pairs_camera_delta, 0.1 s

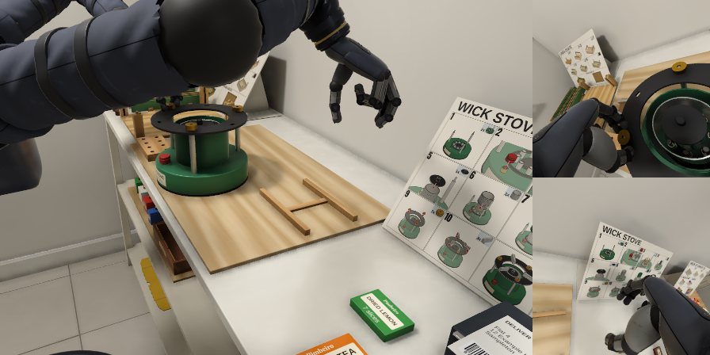R 158 -104 721, -2 90 44, 99 7 -11, 56, tips 15 11 124, 24 82 125, 6 82 126, -10 40 66, -21 39 60. L -242 -186 1054, 1 90 44, -40 41 -82, 28, tips 15 -25 124, 24 -68 126, 6 -69 125, -10 -40 65, -21 -39 59. Base. Camera 479, 2 -90 -43

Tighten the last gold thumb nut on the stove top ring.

R: position x=+0 y=+0 z=+0 thumb thumb_x=+0 thumb_y=+0 thumb_z=+0 index index_x=+0 index_y=+0 index_z=+0 middle middle_x=+0 middle_y=+0 middle_z=+0 little little_x=+0 little_y=+0 little_z=+0 | L: position x=+0 y=+1 z=+1 rotation rx=+0.4 ry=-22.8 rz=-10.3 thumb thumb_x=+0 thumb_y=+0 thumb_z=+0 index index_x=+0 index_y=+0 index_z=+0 middle middle_x=+0 middle_y=+1 middle_z=+0 ring ring_x=+0 ring_y=-1 ring_z=+1 little little_x=+0 little_y=+0 little_z=+0 | base forward=+0 left=+0 turn_left=+0.0
